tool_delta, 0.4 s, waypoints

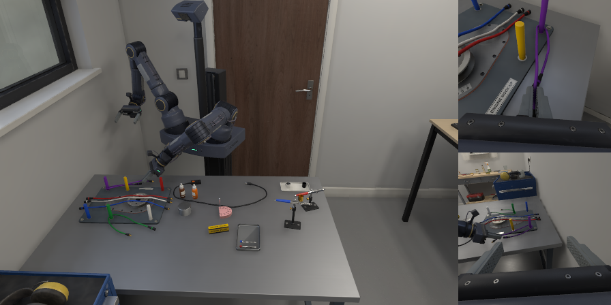R -636 728 1715, -17 33 -93, -98 -1 17, 110. L -482 943 1404, -70 67 -25, -33 1 95, 5. Base. Camera 972, -1 49 87, 100 3 0

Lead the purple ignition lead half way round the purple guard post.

R500500500500500500500 L492501496500500500495 B500500500
